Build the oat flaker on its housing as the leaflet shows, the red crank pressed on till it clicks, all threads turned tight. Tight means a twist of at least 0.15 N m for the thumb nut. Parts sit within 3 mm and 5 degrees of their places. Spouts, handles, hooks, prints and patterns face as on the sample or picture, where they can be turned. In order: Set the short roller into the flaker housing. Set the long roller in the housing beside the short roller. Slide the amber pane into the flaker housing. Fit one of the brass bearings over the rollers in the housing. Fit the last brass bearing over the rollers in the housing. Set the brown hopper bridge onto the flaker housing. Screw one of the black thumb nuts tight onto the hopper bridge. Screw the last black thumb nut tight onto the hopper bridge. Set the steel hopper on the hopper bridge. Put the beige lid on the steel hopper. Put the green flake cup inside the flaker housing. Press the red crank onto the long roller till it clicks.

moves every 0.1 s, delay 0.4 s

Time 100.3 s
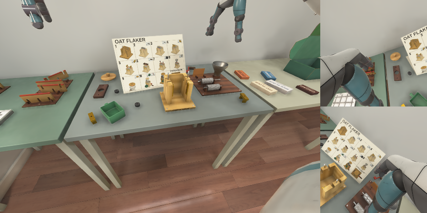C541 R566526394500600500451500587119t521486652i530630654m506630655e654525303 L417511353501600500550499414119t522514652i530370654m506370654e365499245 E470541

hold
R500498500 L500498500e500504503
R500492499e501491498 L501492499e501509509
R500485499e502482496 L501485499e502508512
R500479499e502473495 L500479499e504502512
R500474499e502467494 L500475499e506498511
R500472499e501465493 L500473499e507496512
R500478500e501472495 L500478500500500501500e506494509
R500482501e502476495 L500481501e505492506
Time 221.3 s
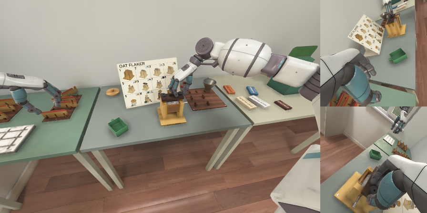C541 R530601394499600500404499471032t521532653i530584654m506585655e634549328 L378587347501600499435500424048t521476653i530408655m506408654e345538219 E470541

R501501500500483500500t500505500
Rt500505500i500495500m500494500
R500501501500498500500t500499500i500495500m500494500
R500501500500503499500i500495500m500494500
R500501500500504499500i500494500m500499500
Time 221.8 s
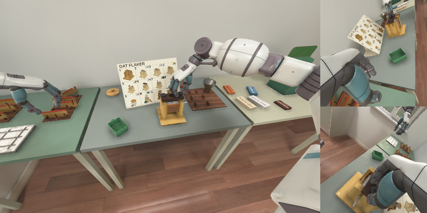C541 R531601394499600500408499460025t522535654i530581655m506580655e631550331 L378587347501600499435500424048t521476653i530408655m506408654e345538220 E470541

R500502500500505500500i500494500
R500502501500506500500i500494500
R501502501500507500500i500493499
R501502501501509500500t500506499i500496499m500497499
R500502501501515500500t501518496i500490496m500493498
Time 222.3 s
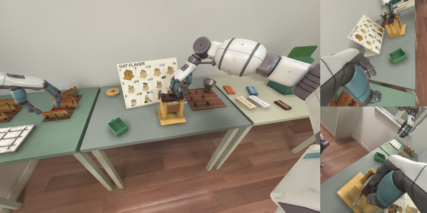C541 R530601394499600500408499462021t522533654i530574655m506576655e632550330 L378587347501600499435500424048t521476653i530408655m506408654e345538220 E470541

R500502501500522500500t503528492i499483493m501490496
R500501501500527500500t504532489i499481492m501489495
R500501501501530500500t506531489
R499501502501532500500
R499501503501532500500t510530490i498484493
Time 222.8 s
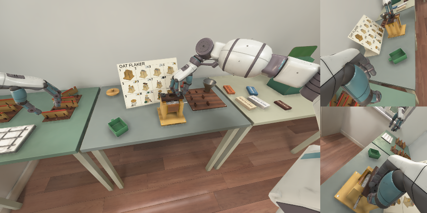C541 R530601394500600499401500485016t519535653i531570654m505574655e636549326 L378587347501600499435500424048t521476653i530408655m506408654e345538220 E470541

R500501503501532501500t512530490m500487495
R501501504501532501500
R501501505500532500500t506528490i498489495m501486494
R502501505500531500500
R503501506501521500500t508528490i499491496m500487495
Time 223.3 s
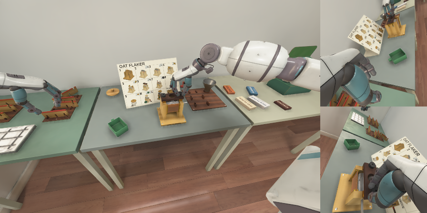C541 R530601394500600500408500539012t521538653i531565653m506576655e644546318 L378587347501600499435500424048t521476653i530408655m506408654e345538220 E470541

R505501506501510500500t500523492i500492497m500482494
Rt499521492i500490495
Rt499524491i499490495m500485495
Rt499520493i499492497m500487496
Rt500508498i500497499m500495499
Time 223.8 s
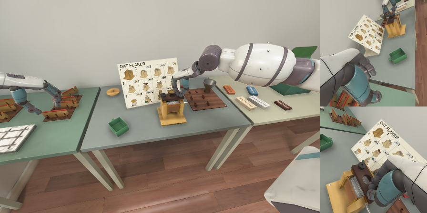C541 R529601394499600500430500571004t526544652i530560651m506577655e646545317 L378587347501600499435500424048t521476653i530408655m506408654e345538220 E470541

Rt501500500i501501500m500500499
Rt500500499m500501500
Rt499500500i500502500
R505501505t499499500m499500500
Rt499498500i500504500m500502500
Rt498493500i500512501m500505499
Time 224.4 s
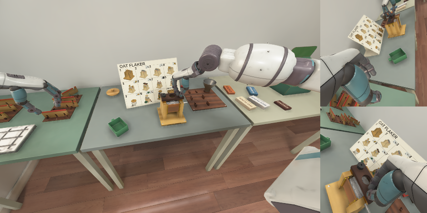C541 R529601394499600500430499572007t527542652i531560651m507579655e646545317 L378587347501600499435500424048t521476653i530408655m506408654e345538220 E470541

Rt496488501i499524503m500508499
Rt496491501i499528504m499508500
Rt497497501i498525503m499504500
Ri499506501m500499500
Ri500503500m500499500
Ri501496500m500497500
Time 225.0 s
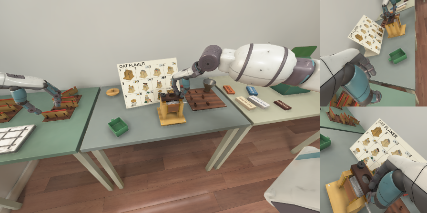C541 R530601394500600500431500572029t524533653i530577653m506586654e646545316 L378587347501600499435500424048t521476653i530408655m506408654e345538220 E470541

Ri501495500
Ri500496500
Rt500502500i499500500
Rt500505499i500499500m500499500
R500498500t500495501i500507502m500508501
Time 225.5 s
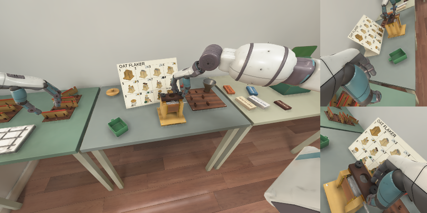C541 R530601395500600500431500572036t521531653i530589654m506586654e646545316 L378587347501600499435500424048t521476653i530408655m506408654e345538220 E470541

R500494500t500472502i500523502m500528502
R502489502500499500500t500457499i500538499m500538501
R504488504t500463497i500529498m500532499
R508487507i500518497m500519498
R511488509500499500500i500507498
R517492515
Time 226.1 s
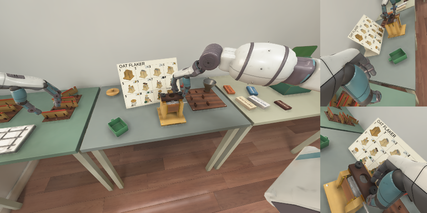C541 R530599394499600500431500572068t521515656i530603657m506603657e646544316 L378587347501600499435500424048t521476653i530408655m506408654e345538219 E470541

R522499521500498500500
R526503524500497500500
R527504525500497500500m500501500
R527504526500498500500
R528504526500498500500
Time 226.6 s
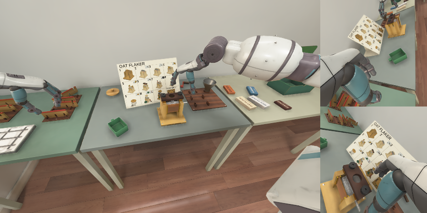C541 R536593400500600500429500571119t521487652i530629653m506630655e647543314 L378587347501600499435500424048t521476653i530408655m506408654e345538220 E470541

R528505526500497500500
R528505526500497500500e499498503
R528505527501497499500
R528504527501497499500
R528507526500498500500
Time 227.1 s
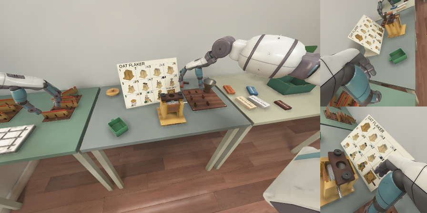C541 R551595413499600500426500567119t521487652i530630653m506630655e648544314 L378587347501600499435500424048t521476653i530408655m506408654e345538219 E470541

R529505526500498500500
R529505526501497500500
R528505526501497499500
R528505526500498499500
R528505526500498500500e489501513
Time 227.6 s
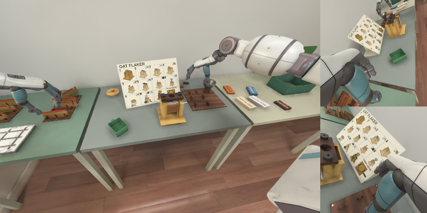C541 R567599427499600500422499563119t521487652i530630653m506630655e645545317 L378588347501600499435500424048t521476653i530408655m506408654e345538220 E470541

R528505526500497500500
R528504527501497499500
R527506526501498499500
R526507524500498499500
R522508520500498499500
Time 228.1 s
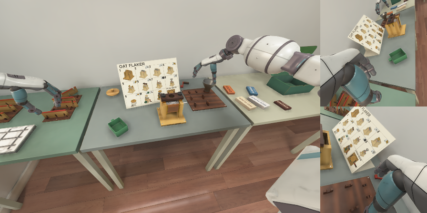C541 R582601441499600500419499559119t521487652i530630653m506630655e640546323 L378587347501600499435500424048t521476653i530408655m506408654e345538219 E470541

R516510516
R512512511500499499500
R509511508
R504510504
R502508502
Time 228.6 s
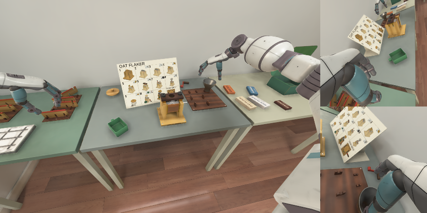C541 R596604453499600500417499555119t521487652i530630653m506630655e630550331 L378587347501600499435500424048t521476653i530408655m506408654e345538219 E470541

R501505500501500500500
R500501500
hold
hold
hold
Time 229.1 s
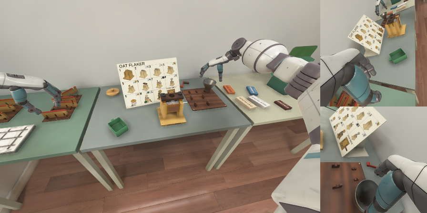C541 R599610456500600500416500555119t521487652i530630653m506630655e627552334 L378587347501600499435500424048t521476653i530408655m506408654e345538219 E470541

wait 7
R500503500t500507501i500492501m500497499
R500508500t500509501i500491501m500495499
R500514500t500508501i500492501m500495500
R500518500t500506500i500494500m500494500
R500517500t500505500i500494500m500494500
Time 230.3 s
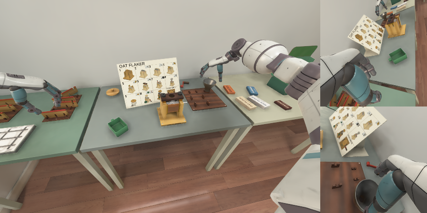C541 R599610456500600501416499555119t521487652i530629653m506630655e628552334 L378587347501600499435500424048t521476653i530408655m506408654e345538219 E470541

R500513500t500505500i500495500m500495500
R500508500t500501500i500494500m500494500
Rt500499500i500499500m500494500
R500501500m500495500
Rm500495500
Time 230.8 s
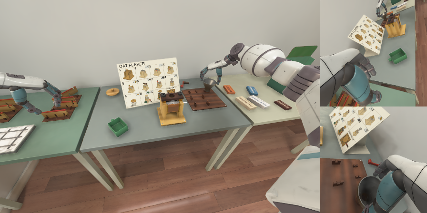C541 R599617456500600501416500555099t521499653i530615654m506621654e627554334 L378587347501600499435500424048t521476653i530408655m506408654e345538219 E470541

Rt500501500i500498500m500499500
Rt500507501i500495501m500499501
Rt500513501i500492501m500497500
Rt500516501i500490501m500495500
hold
Rt501515501i500490500m500494500
hold
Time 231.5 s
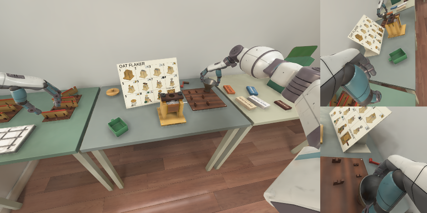C541 R599618456500600501416500555093t521500653i530613655m506614655e627555334 L378587347501600499435500424048t521476653i530408655m506408654e345538219 E470541

hold
R500495500
R499490499
R495481496
R489475491e511488493
R479472483e517484489
R470473475
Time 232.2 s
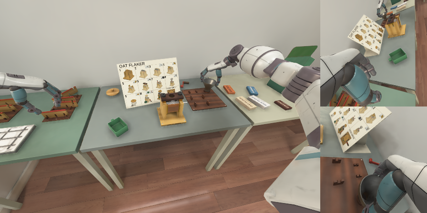C541 R599617455500600501416500555092t522500653i530612655m506613655e627554333 L378587347501600499435500424048t521476653i530408655m506408654e345538219 E470541

R464475469499499500500
R461474468
R460475468
R460475467
R460475467500499501500
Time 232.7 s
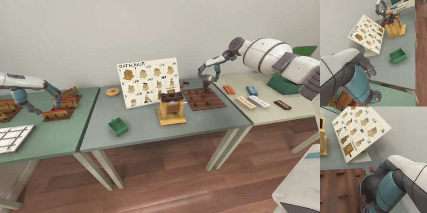C541 R587604446501600501416500554092t522500653i530612655m506613655e636548326 L378587347501600499435500424048t521476653i530408655m506408654e345538220 E470541

R460475467
R461475468
R460475468
R460475468
R460475468e499494502
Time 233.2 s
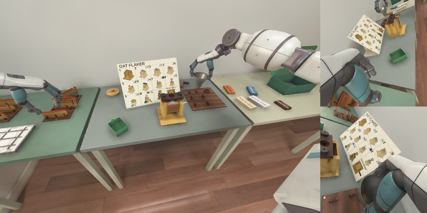C541 R565591429500600501415500553092t522500653i530612655m506613655e642544320 L378587347501600499435500424048t521476653i530408655m506408654e345538220 E470541

R460475468499499500500
R460475467
R460479467
R461484468500499501500
R462495470
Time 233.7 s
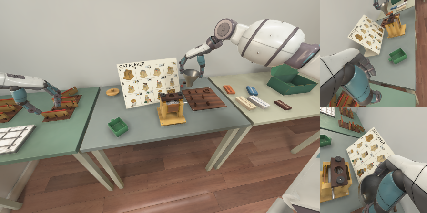C541 R543578412500600501415500553092t522500653i530612655m506613655e642542320 L378587347501600499435500424048t521476653i530408655m506408654e345538220 E470541

R465507472
R474516479
R484520486
R493517494
R498512498
